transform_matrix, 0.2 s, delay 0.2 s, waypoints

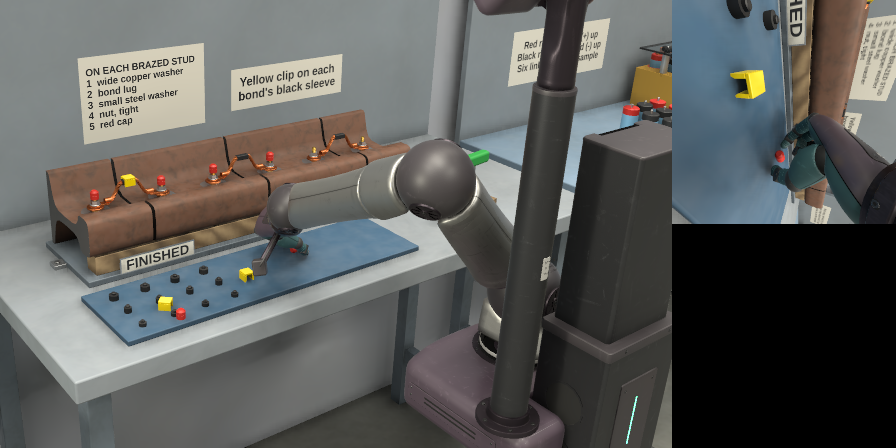R 485 138 823, 16 -70 -69, 97 23 -1, 17, tips 15 25 124, 15 70 126, 6 44 74, -9 40 66, -21 39 59. Base. Camera -711 1003 1539, 71 -57 -41, -61 -79 4
matrix: -0.164 0.973 0.163 0.485 0.671 0.231 -0.704 0.138 -0.723 -0.006 -0.691 0.823; gripper: 0.017; thumb: 0.015 0.025 0.124; index: 0.015 0.070 0.126; middle: 0.006 0.044 0.074; ring: -0.009 0.040 0.066; little: -0.021 0.039 0.059
base: 0.000 0.000 0.000

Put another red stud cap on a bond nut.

gripper: 0.009; thumb: 0.015 0.029 0.124; index: 0.015 0.064 0.126; middle: 0.006 0.044 0.075; ring: -0.010 0.040 0.065; little: -0.021 0.040 0.059
base: -0.001 0.000 0.000
